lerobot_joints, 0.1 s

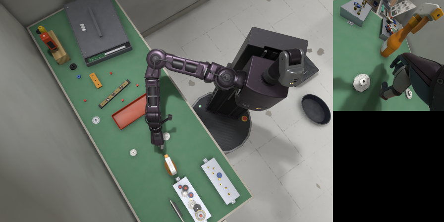R joints 73 97 -102 113 88 -27 -12, 371 -376 914, 0 0 -100, 91 41 0, 28, tips 13 11 90, 13 67 92, 5 36 62, -8 34 55, -18 33 50. Torso joints 707. Base. Camera 532 -290 2234, -24 -7 -97, -28 96 0
{"j1.pos": 73.3, "j2.pos": 96.6, "j3.pos": -101.6, "j4.pos": 112.9, "j5.pos": 88.3, "j6.pos": -26.9, "j7.pos": -11.9, "grip.pos": 34, "thumb_x.pos": 13.4, "thumb_y.pos": 11.5, "thumb_z.pos": 90.3, "index_x.pos": 13.1, "index_y.pos": 67.2, "index_z.pos": 91.7, "middle_x.pos": 5.3, "middle_y.pos": 36.4, "middle_z.pos": 62.4, "ring_x.pos": -8.4, "ring_y.pos": 34.0, "ring_z.pos": 55.2, "little_x.pos": -17.9, "little_y.pos": 32.7, "little_z.pos": 49.9, "t1.pos": 707.4, "forward.pos": 0.0, "left.pos": 0.0, "turn_left.pos": 0.0}

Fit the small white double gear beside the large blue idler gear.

{"j1.pos": 73.3, "j2.pos": 94.7, "j3.pos": -99.9, "j4.pos": 106.3, "j5.pos": 84.8, "j6.pos": -27.4, "j7.pos": -2.4, "grip.pos": 35, "thumb_x.pos": 13.3, "thumb_y.pos": 11.3, "thumb_z.pos": 90.1, "index_x.pos": 13.1, "index_y.pos": 67.1, "index_z.pos": 91.7, "middle_x.pos": 5.4, "middle_y.pos": 36.4, "middle_z.pos": 61.9, "ring_x.pos": -8.4, "ring_y.pos": 33.9, "ring_z.pos": 55.2, "little_x.pos": -17.8, "little_y.pos": 32.4, "little_z.pos": 49.6, "t1.pos": 707.4, "forward.pos": -0.1, "left.pos": -0.1, "turn_left.pos": 0.0}
